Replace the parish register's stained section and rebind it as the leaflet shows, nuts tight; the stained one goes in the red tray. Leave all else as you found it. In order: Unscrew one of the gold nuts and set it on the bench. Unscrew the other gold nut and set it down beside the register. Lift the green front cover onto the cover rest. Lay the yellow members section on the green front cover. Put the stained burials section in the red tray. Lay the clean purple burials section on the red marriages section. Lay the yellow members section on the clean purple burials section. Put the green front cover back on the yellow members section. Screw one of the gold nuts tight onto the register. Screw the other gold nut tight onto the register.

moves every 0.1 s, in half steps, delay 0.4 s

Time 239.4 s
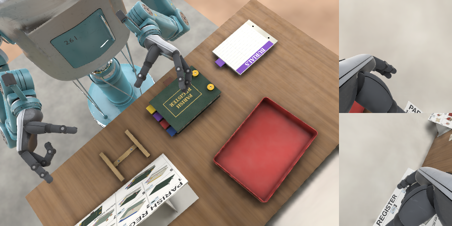C570 R422634276591508459458513410072t515488623i515605624m506543576e352689307 L478637318481510402404518520096t515512623i524395624m506394625e484696408

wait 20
R504504505495496504500t500501500i500496501 L503504503500506496500t500499500i500503501m500501500
R511508511488492507500t500506502i500488502 L509506505500512489500t500494501i500510501m500507500
R518512516481488512500t500512501i500483498 L513510510499518483500t500489501i500515501m500512500
R522514521477484516500t500514500i500486495 L516512513500524478500t500485501i500512500m500512500
R523516523475482517500t500511498i500489488 L519514514499528477500t500487500i500510500m500512500
R523518525473480518500t500509493i501490485 L520514516498528475500t500488500i500511500m500512500
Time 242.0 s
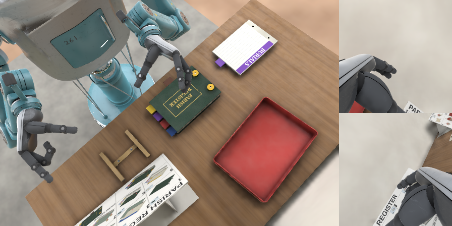C570 R423635277591508460459511410071t515488623i515604624m506544575e352689307 L478638318480510403404519522096t515512623i524395624m506394625e485696409

R525518524473480518500t500511487i500496493e457492496 L519516514500528474500t500487500i500511500m500512500
R525518524474480520500t500511485i500497494 L519514514500528474500t500488500i500510500m500512500
R525516522474482520500t501512497i501493497m500500499 L519512514498528475500t500496500i500505500m500505500
R525516522473482518500t499497502i500499497 L517512515498530475500t500497500i500503500m500505500
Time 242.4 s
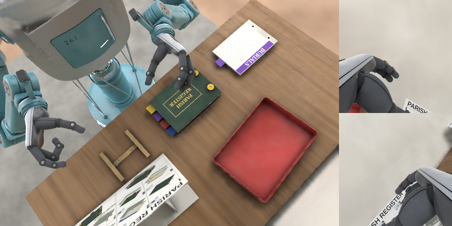C570 R427637281594512468468492405047t515503624i515585619m506544575e345690308 L481640320466514407413533536073t515497624i524411626m506408625e494693423

R525516524473480518500t500500498i500501500 L516514513500530474500t500501500m500501500
R525516524473480518500t500499494i500503500 L516512513500528474500t500492499i499505499m500505499
R522514521477482516500m500500501 L515510511500524478500t500499500i500501500m500502500
R519512520480484515500t500500497 L517510510499522481500t500494499i500503499m500504499
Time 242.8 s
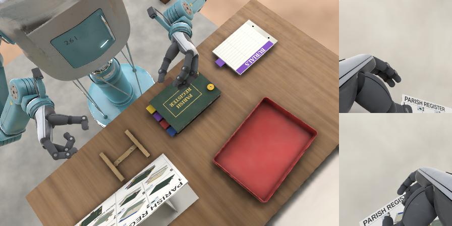C570 R432641286595520478484470406029t516516611i516577609m506544574e338688307 L484643324451521415430548552047t515484624i524423626m506422625e505682438

R519512518480486515500e487478486 L515510511499522481500t500501500i500498500m500499500e520398507
R522514521477484516500 L516510513500524478500i500498500
R525514524475482517500 L514514513501528476500
R525516524473480518500 L516514513500528474500
